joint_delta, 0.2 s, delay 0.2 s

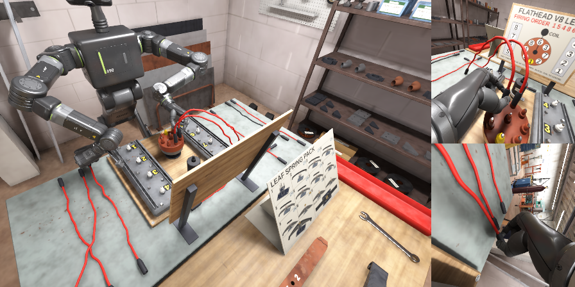R joints 94 32 -127 81 93 -108 120, 388 -331 45, -64 -3 -77, 5 -100 0, 3, tips 16 34 124, 16 59 125, 6 46 63, -10 43 56, -22 42 51. L joints 80 28 -96 107 11 -80 153, 576 39 165, 62 -49 -62, -70 -71 -13, 2, tips 18 -35 123, 16 -59 125, 7 -45 63, -10 -43 56, -22 -42 51. Torso joints 326. Base. Camera 1202 -326 764, -53 50 -68, 66 75 5

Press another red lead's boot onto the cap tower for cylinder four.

R498499500496500501498497t505535483i507466482m500500500r500500500l500500500 L462496517486474505489498t502469485i507531483m500500500r500501500l501501501 B500500500
